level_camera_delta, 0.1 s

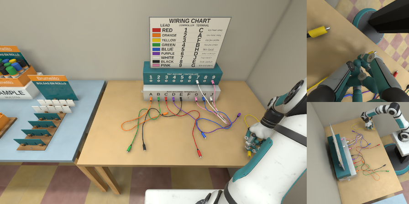R 498 684 349, -21 93 -30, -94 -11 32, 16, tips 0 24 105, 12 -4 146, 8 11 146, 4 -10 126, 23 9 79. Base. Head 0 45. Camera 1558, 0 71 71, 100 0 0

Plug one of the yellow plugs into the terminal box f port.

R462498493500509501507t500503494i499502499m500497499r507494488l497498513 B500500500
